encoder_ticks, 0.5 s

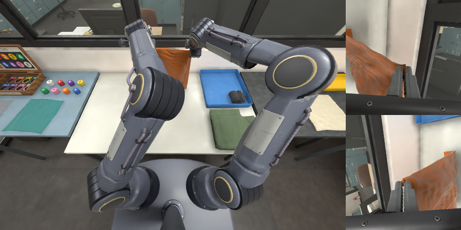R joints -13 34 12 74 -57 42 -45, 680 -101 1147, 74 1 -67, -67 -2 -74, 2. L joints -59 58 -84 76 -124 -41 66, 676 123 1149, 74 1 -67, 67 1 74, 3. Torso joints 515. Base. Head 0 58. Camera 43 -1 1514, 53 0 -85, 0 -100 0
1898,2434,2188,2896,1396,2528,1531,2,1380,2707,1092,2916,634,1582,2800,3,515,0,0,2048,2047,2707

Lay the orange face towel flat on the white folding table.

1878,2377,2148,3066,1345,2475,1648,3,1300,2682,1102,3082,654,1648,2733,0,515,0,0,2048,2047,2707
